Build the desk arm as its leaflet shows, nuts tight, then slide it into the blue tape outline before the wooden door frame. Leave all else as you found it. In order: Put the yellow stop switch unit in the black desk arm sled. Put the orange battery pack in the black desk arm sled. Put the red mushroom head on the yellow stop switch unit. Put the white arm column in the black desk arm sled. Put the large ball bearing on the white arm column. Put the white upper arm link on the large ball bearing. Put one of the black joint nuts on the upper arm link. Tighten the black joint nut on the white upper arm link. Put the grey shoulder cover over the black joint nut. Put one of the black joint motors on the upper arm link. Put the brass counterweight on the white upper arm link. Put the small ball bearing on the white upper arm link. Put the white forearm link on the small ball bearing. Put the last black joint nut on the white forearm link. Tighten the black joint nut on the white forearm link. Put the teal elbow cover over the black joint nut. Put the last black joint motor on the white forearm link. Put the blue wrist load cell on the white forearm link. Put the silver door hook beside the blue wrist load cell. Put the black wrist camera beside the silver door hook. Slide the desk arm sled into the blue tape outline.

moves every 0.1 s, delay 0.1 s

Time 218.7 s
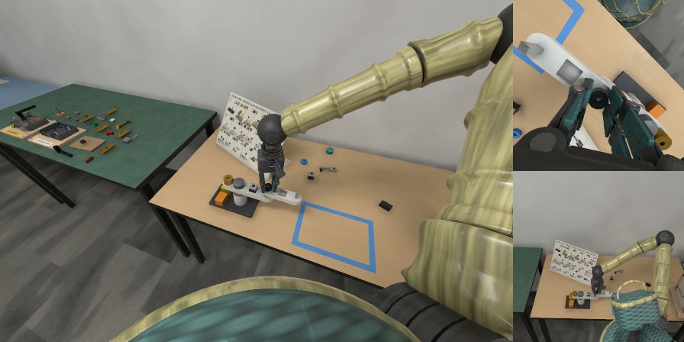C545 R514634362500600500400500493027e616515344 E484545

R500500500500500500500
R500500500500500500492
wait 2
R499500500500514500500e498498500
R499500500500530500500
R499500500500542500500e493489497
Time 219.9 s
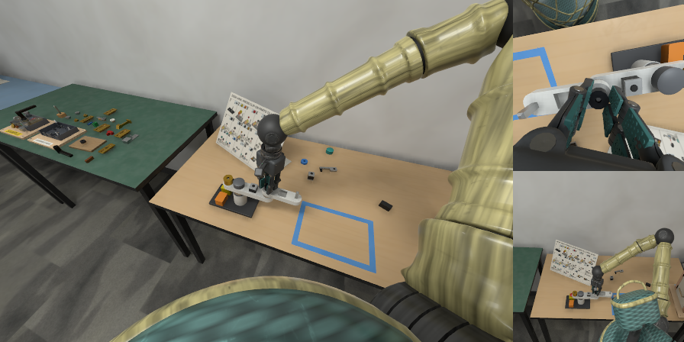C545 R514634362500600500447500585026e610506342 E484545

R499500500500552500500e484482495
R499500500500552500500
R499501499500552500500e481479493
R499501500500553500500
R499501500500554500500e475477492
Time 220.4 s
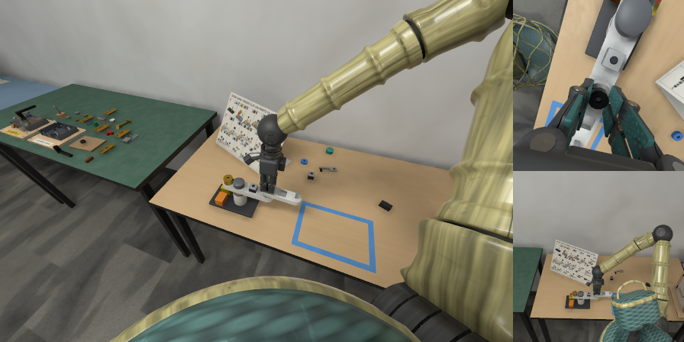C545 R514634362500600500543500590026e600495338 E484545

R499501500500555500500
R499501500500554500500e468475489
R499501499500555500500
R499501499499557500500e460474487
R499501499499557500500e457476487
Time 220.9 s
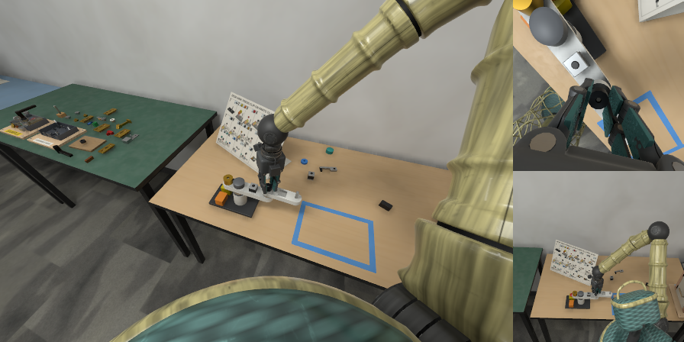C545 R514634362499600500600501507026e582481331 E484545

R499501500499557500500e455478486
R499501500499557500500e454480485
R499501500500557499500e453483485
R499501499500557499500
R499502499499557500500
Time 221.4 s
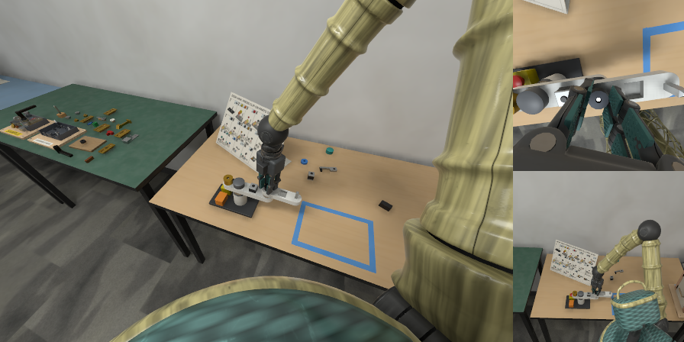C545 R514634362500600500551500414026e558470323 E484545

R500502500499557500500e458491487
R500501500500555500500
R499501500500547499500e467496490
R499502499500536499514e471498492
R500502499500520500507
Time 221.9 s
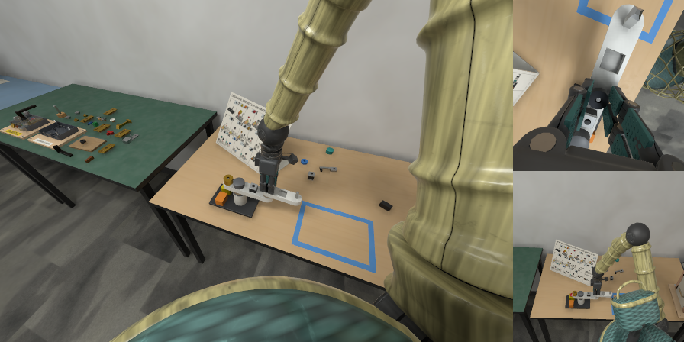C545 R514634362500600500457500410027e540467316 E484545

R500501500500507500500
hold
R500500499500497500500
R499500499500485500500
R499500500500470500500
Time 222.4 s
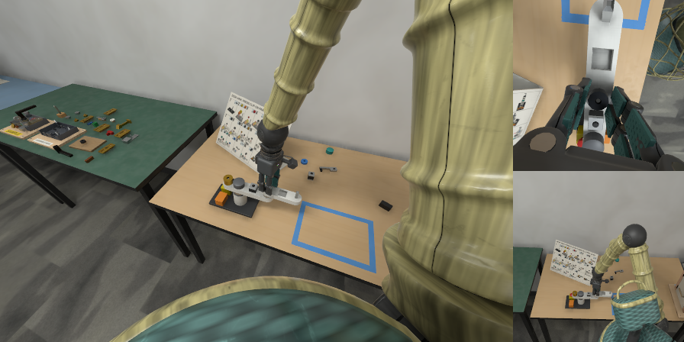C545 R514634362500600500450500413034e540467316 E484545

R500500500500457500500
R500500500500448500500e532505511
R500499500501444500500e538507513
R500499500501443500500
R500500500500443499500e542513516
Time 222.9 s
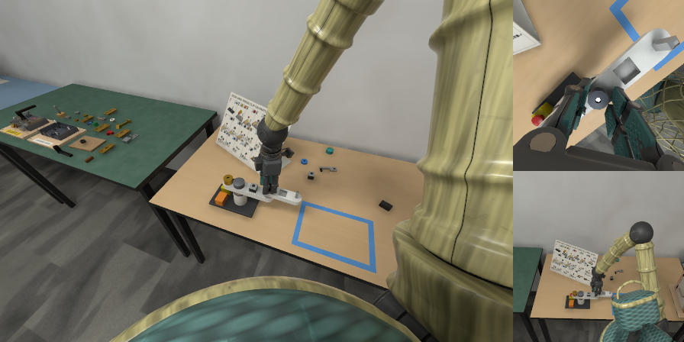C545 R514634362500600500538500408033e558470323 E484545

R500500500500443499500
R500500500500444500500e546519516
R499500499500444500500e546522517
R499500500501444500500e544524516
R500500500501444500500
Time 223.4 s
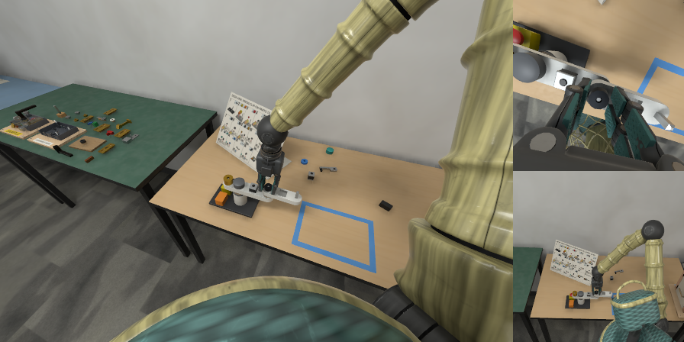C545 R514634362500600500600500491033e582481332 E484545

R500499500500443500500e538526513
R499499499500443499500e536528514
R499500500501445499500
R500501500500446500500e526524510
R499500500500447500500e525524509
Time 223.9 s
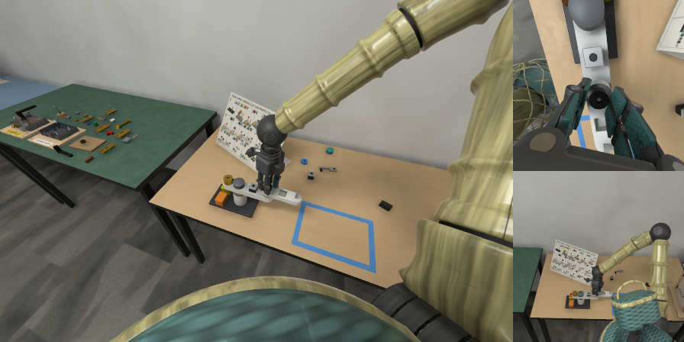C545 R514634362500600500555500584034e600495338 E484545

R500500500500448500500
R500500500501449500500e518520506
R499500499501448500500
R500500499500448499500e515519506
R500500500500449499500
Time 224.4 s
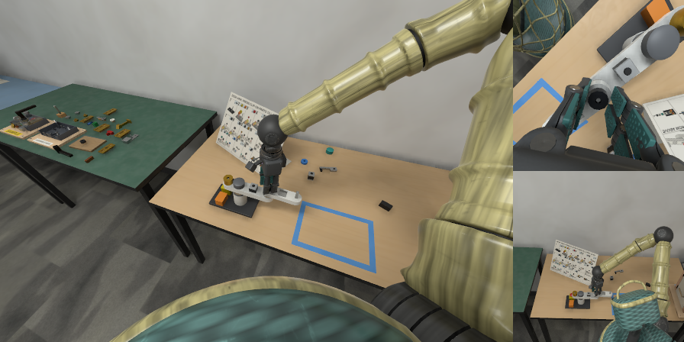C545 R514634362500600500459500591033e610506342 E484545

R499500500500449500500e512516504
R499500500501448500500
R500500500501450500500e511515504
R500499499500457500500
R500500500500466499486e506510503
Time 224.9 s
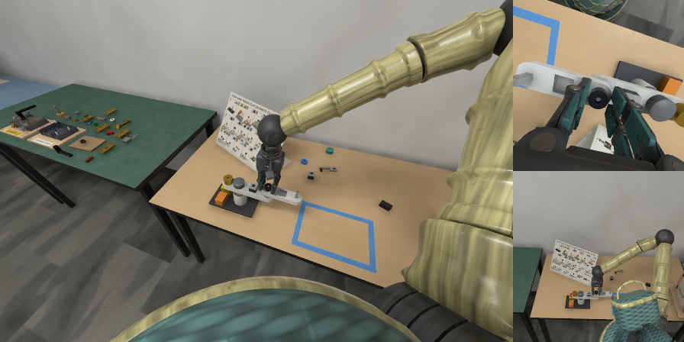C545 R514634362500600500402500519034e616514344 E484545

R499500500500481500500
hold
hold
hold
R500500500500500500492
hold
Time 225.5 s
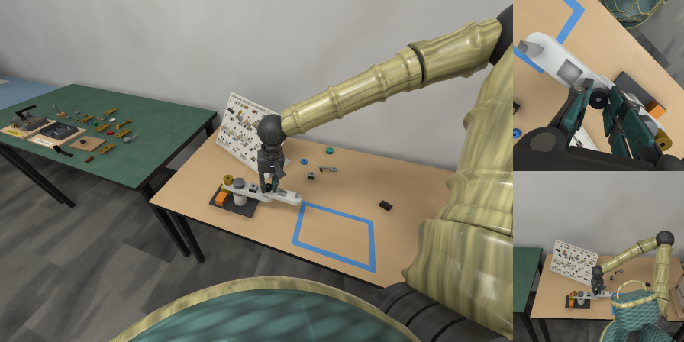C545 R514634362500600500400500494027e617516345 E484545

hold
R499500499500515500500
R499500499500531500500
R499500500500542500500e493489497
R499500500500549500500
R500500500500552500500e490486497
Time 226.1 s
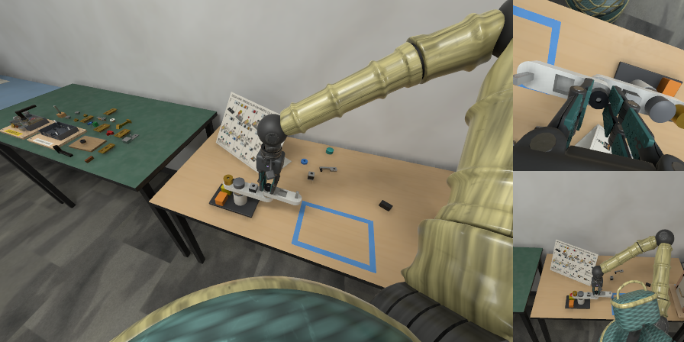C545 R514634362500600500415500552027e613510343 E484545

R500500500500552500500
R500500500500552500500e487483496
R499500499500552500500
R499500499500552500500e484481494
R499500500500553500500
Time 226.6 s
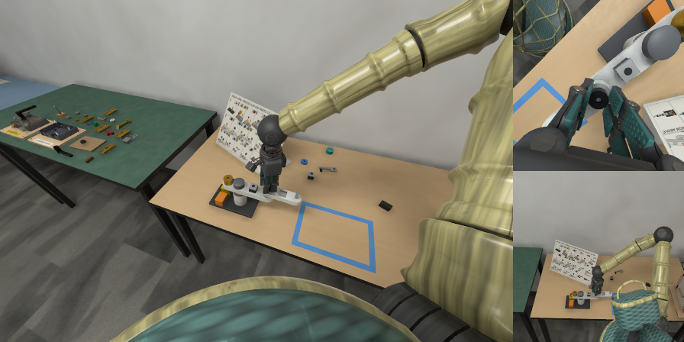C545 R514634362500600500497500600027e606502341 E484545

R499500500500552500500e481480493
R499501500500552500500
R500501500500553500500e475478492
R499501500500553500500
R499501500500552500500e469476491
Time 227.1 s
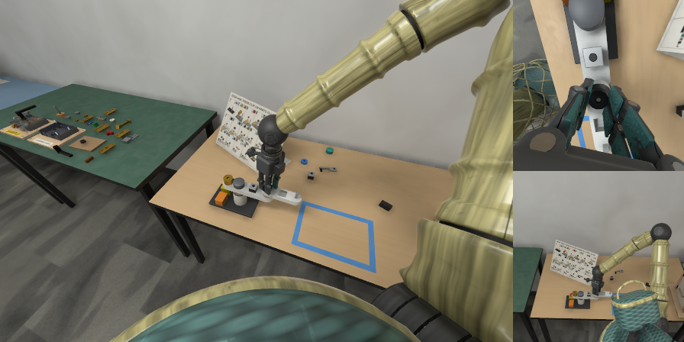C545 R514634362499600500583501556027e594490336 E484545

R499501500499552499500
R499501500499552499500e463477488
R499501500500551500500
R499501499500544500500e465481489
R499501499500537499500
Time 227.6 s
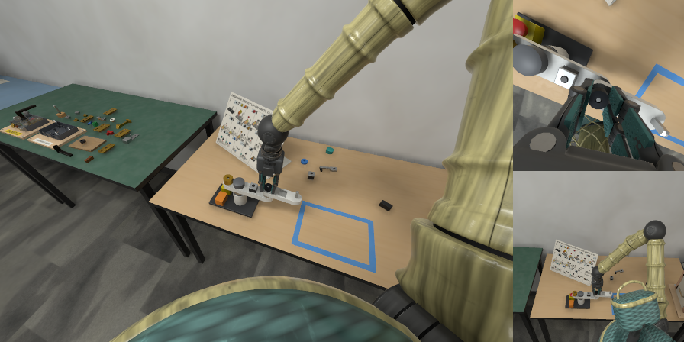C545 R514634362500600500594500465027e576478330 E484545

R500501500500528500500
R500501500500520500500e485495495
R500501500500517500500
R500501500500517500500
R499501500500517500500
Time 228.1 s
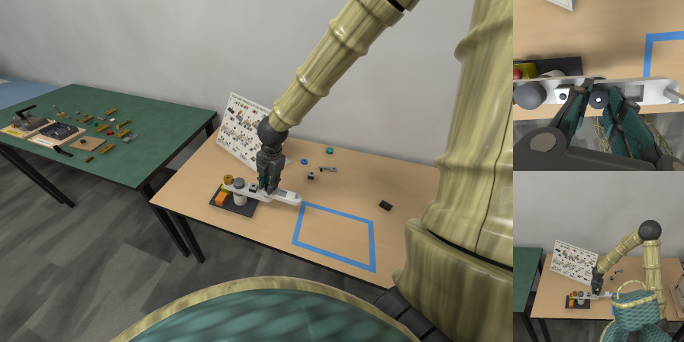C545 R514634362500600500571500429027e566473326 E484545

R499501499500516500500
R499501500500512500500
R500501500500508500500
R500501500500506500500
R500501500500506500500e497500500
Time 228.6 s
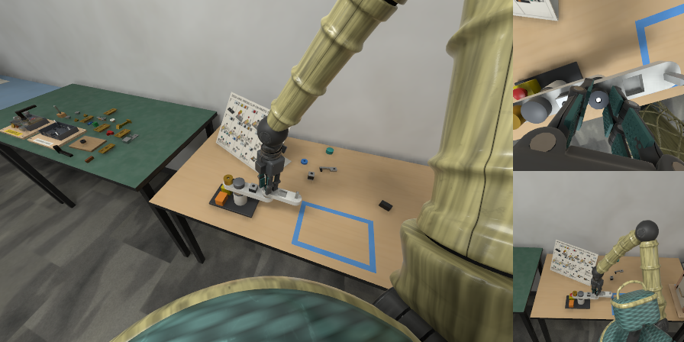C545 R514634362500600500555500416027e561472324 E484545

R500501500500506500500
R500501500500506500500
R500500500500499500500
hold
hold
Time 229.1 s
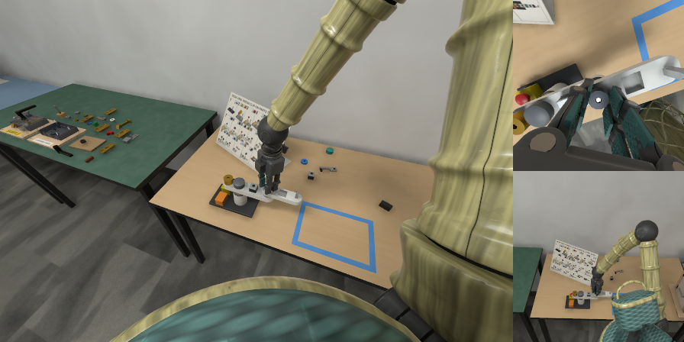C545 R514634362500600500551500414026e561471324 E484545

hold
hold
R500500499500499500515
R500500499500499500514
hold
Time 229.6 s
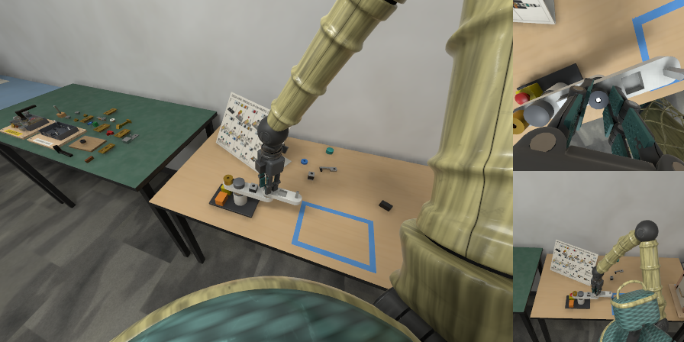C545 R514634362500600500552500414040e561471324 E484545

hold
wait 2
R500493501
R502486503500500500504
R510482510
R518485518500500500503e530501496
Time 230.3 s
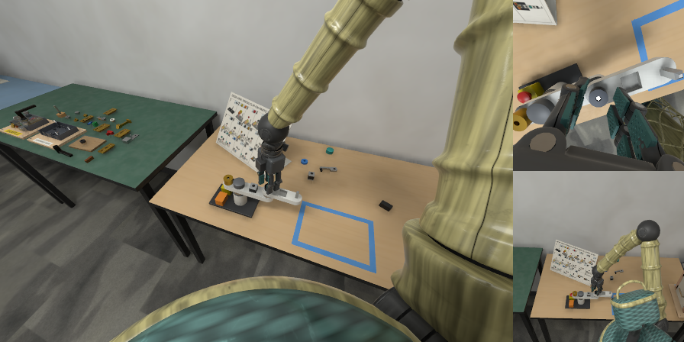C545 R515630363500600500552500415044e567470321 E484545

R524494524e530507504
R528503529e525512510
R531509533e524516514
R534512537500500499504e525519516
R539514540e527522517
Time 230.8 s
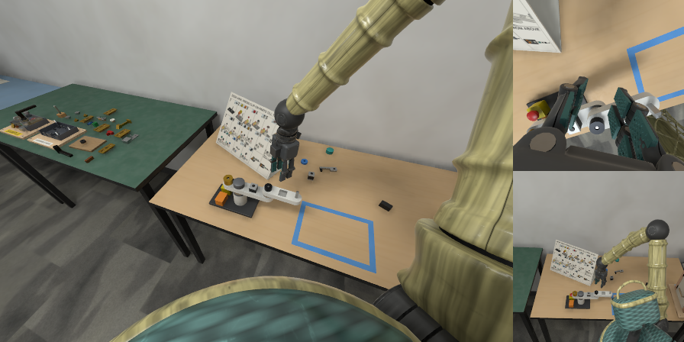C545 R530630378500600499552500415044e583477327 E484545

R540515542501500500504e528523517
R540515542e527524516
R541514542e525525515
R541514542e524526515
R540514543501500499504e522527515
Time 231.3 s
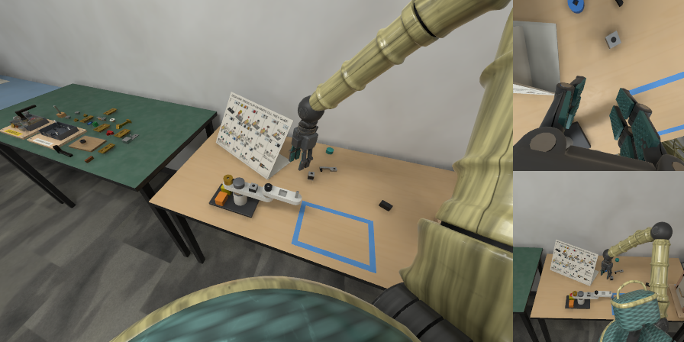C545 R552638402500600499552500415050e599492336 E484545

R540514543e521528515
R540514542e520529514
R541514542e518530514
R540515542501500500504e516531514
R540514543e514532515
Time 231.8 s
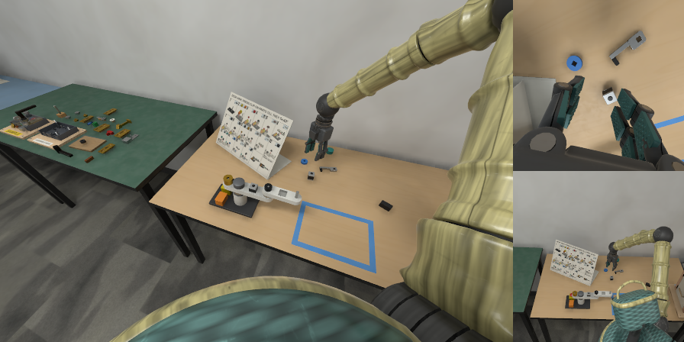C545 R575646425500600499552499415057e611509344 E484545

R539514543e511533515
R537513540e508532515
R535512537501500499503e506531514
R531511533e503529513
R526512528e501527512
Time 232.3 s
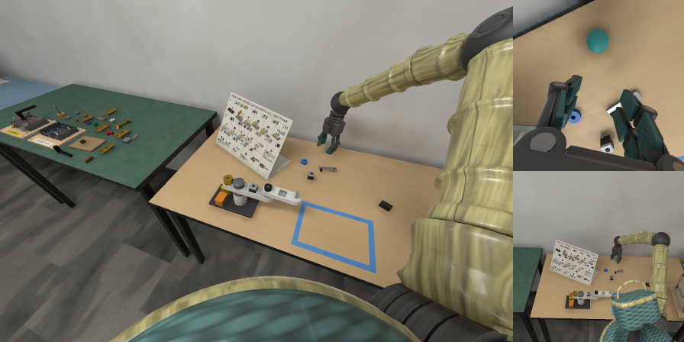C545 R596654447500600499552499415061e615527352 E484545

R521514524e499525512
R516516520e498524511
R509515512
R503512505501500500504
R499506502
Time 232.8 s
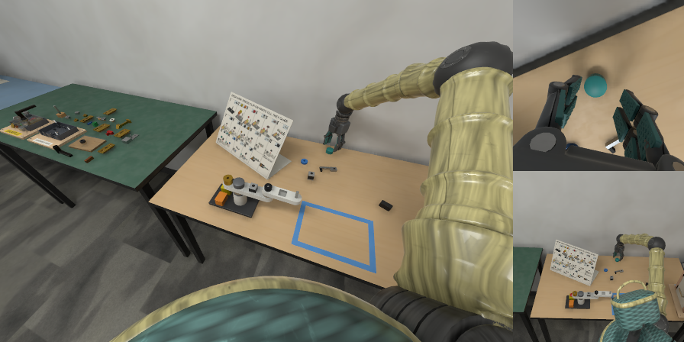C545 R605662457500600499552499415061e615538356 E484545

hold
R499499500501500500497
hold
hold
R499499499
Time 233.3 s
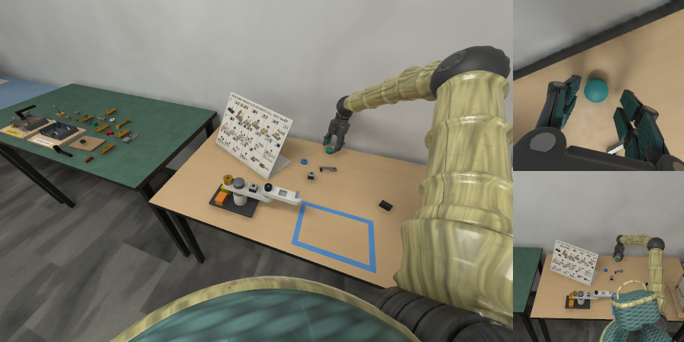C545 R605663457500600500552500415062e615539357 E484545

hold
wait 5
R498499499
hold
R499498500
hold
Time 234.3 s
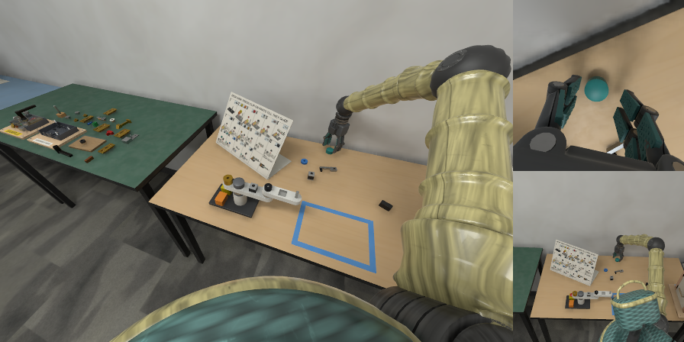C545 R605663457500600500552500415062e615538357 E484545

R500503501
R500511504
R500516504
R500516503
R500511500
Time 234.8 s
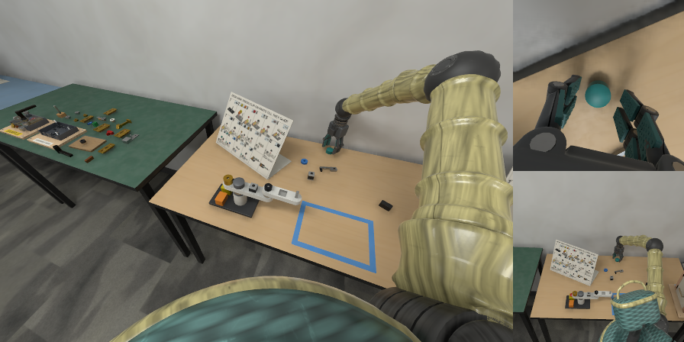C545 R605668458500600500552500415062e613543359 E484545

hold
R499500499
R500500499500500499487
R500500500
hold
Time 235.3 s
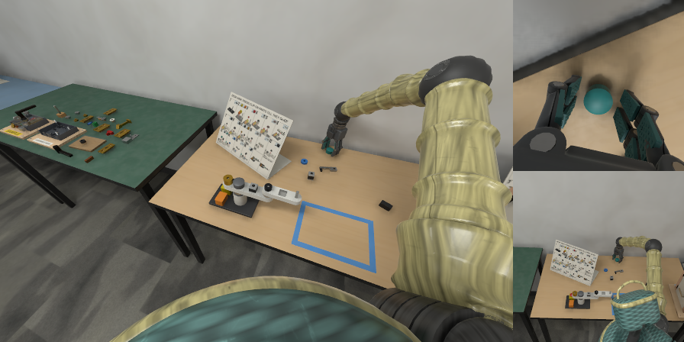C545 R606671458500600500552500415054e612544360 E484545

hold
R499498499500500500481
hold
hold
hold
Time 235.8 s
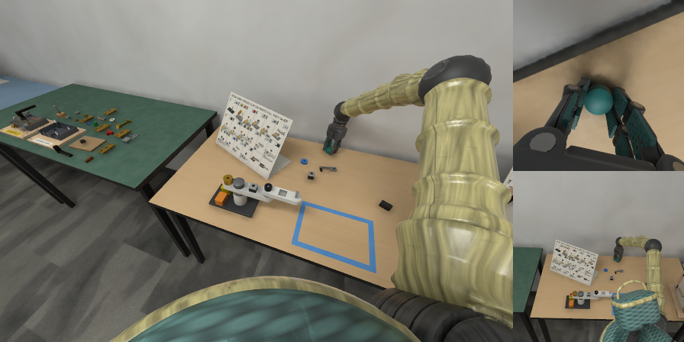C545 R605670459500600500552500415037e612543359 E484545

R500500500500501500492
hold
R500499499500500500500
hold
hold
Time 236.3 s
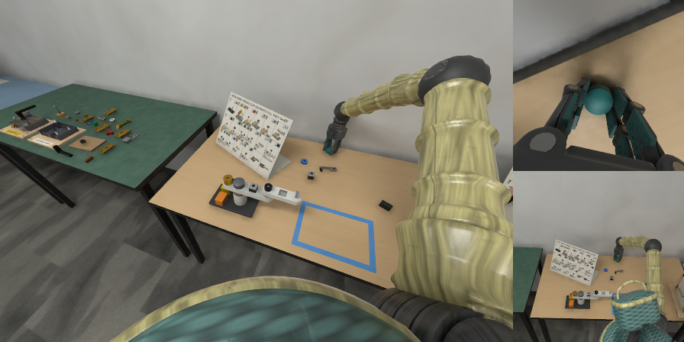C545 R606670458500600500552500415036e612543359 E484545

R497492498
R495485495
R487478487500499500500e505479491
R479476478e505472487
R473478473500499500500e501468487
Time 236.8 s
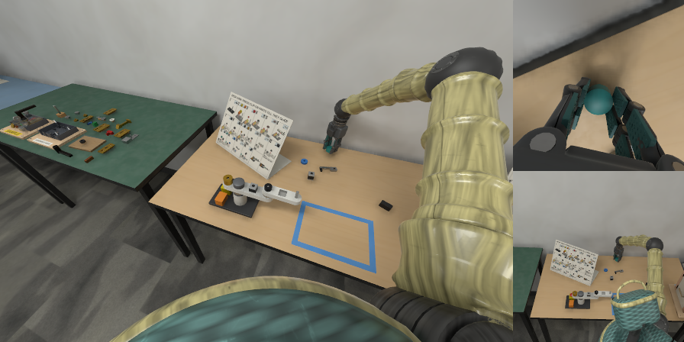C545 R602664455500600500552500415036e614534355 E484545

R469482469499499500500e498468487
R466483464499498500500e495467487
R462483460499498500500e493465485
R459481457499498500500e490464485
R457480456e488464485
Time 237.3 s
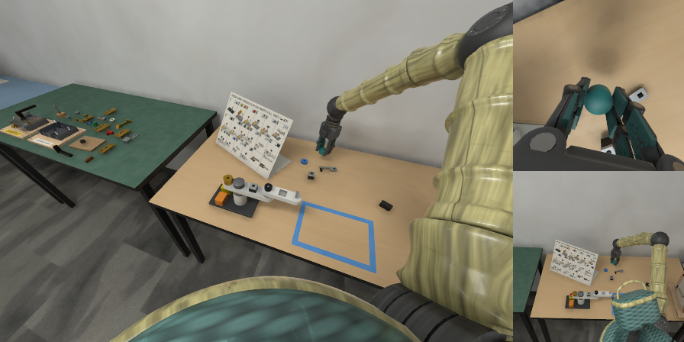C545 R584654436501600501555500416036e611515347 E484545

R457480456499498500500e486466485
R458481456499498500500e484467485
R458481456499498500500e481468485
R458481456e479470485
R458481456499498500500
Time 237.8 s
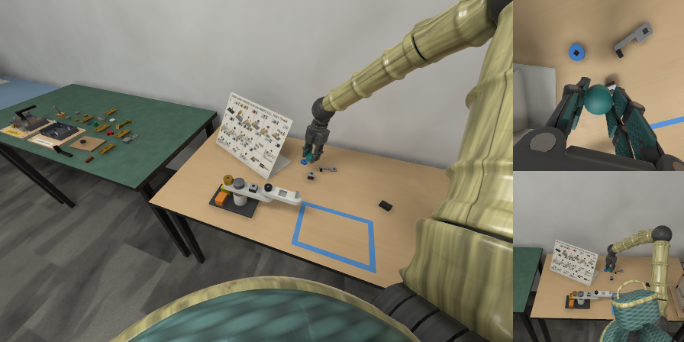C545 R561644412501600501558500418036e601496338 E484545

R458481457499498501500
R458482457499498501500e478474484
R458482456e478475484
R458482457499498500500e476476483
R459482458499498500500e476477483
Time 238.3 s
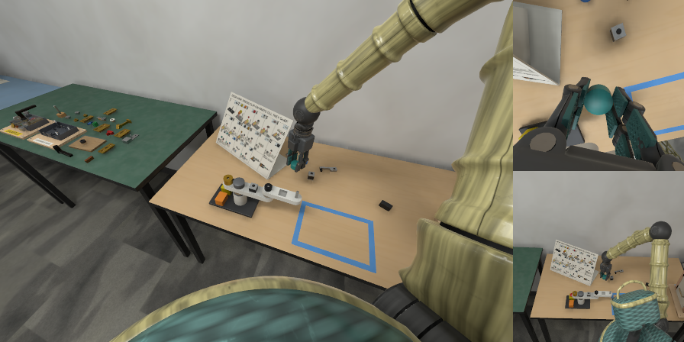C545 R539634388501600501560500420036e586480329 E484545

R463484462e479481484
R468486467499499501500
R473489472499498501500
R476492475
R477496478e485493494
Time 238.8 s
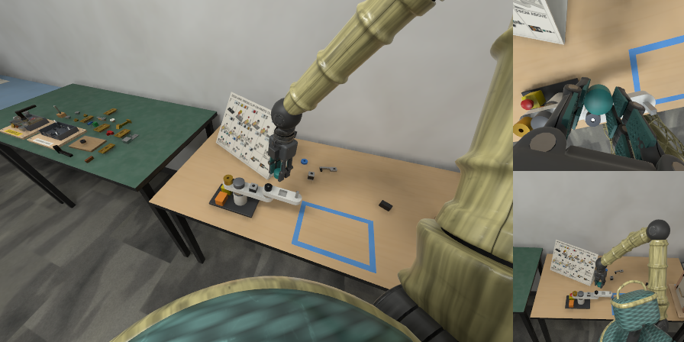C545 R521626369501600500563500422036e575471321 E484545

R479501480e484496498
R487507487500499500500e485499503
R493510493e490503506
R497507497e496503504
Re499501501
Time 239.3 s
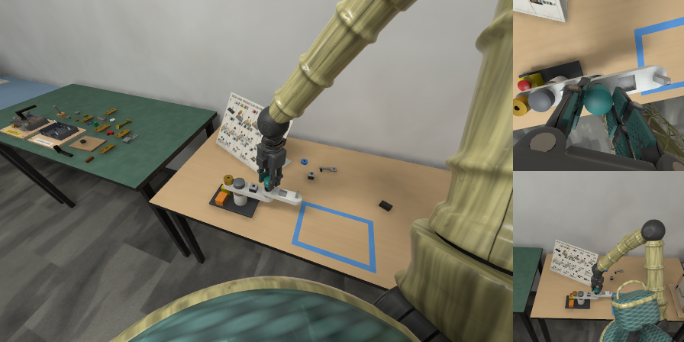C545 R514628362501600500564500423036e568470321 E484545

hold
hold
hold
hold
R500500501
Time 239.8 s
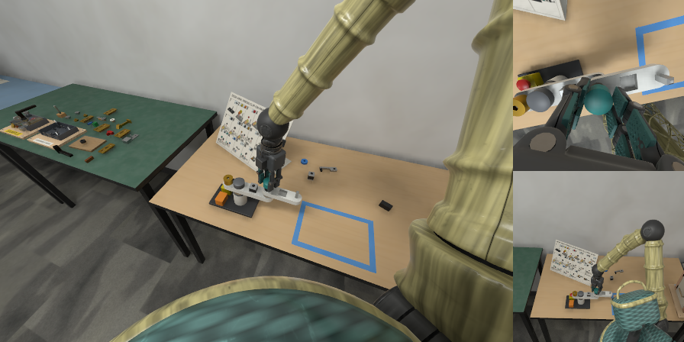C545 R514628362501600500563500423036e568470321 E484545

hold
hold
R500500500
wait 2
R500501500
R500503500
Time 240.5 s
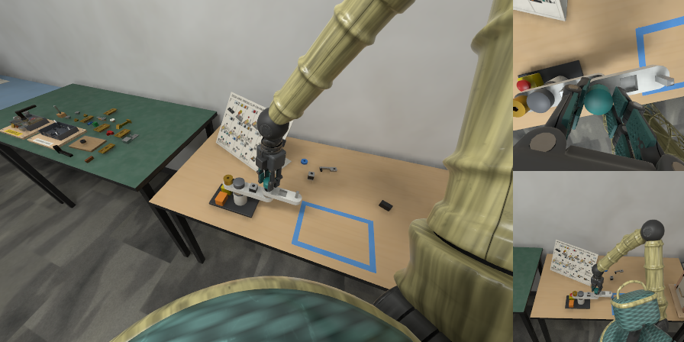C545 R514629362501600500563500423036e568470322 E484545

R500504499
R500505499
R500506500
R499506500
R499505500499500501500
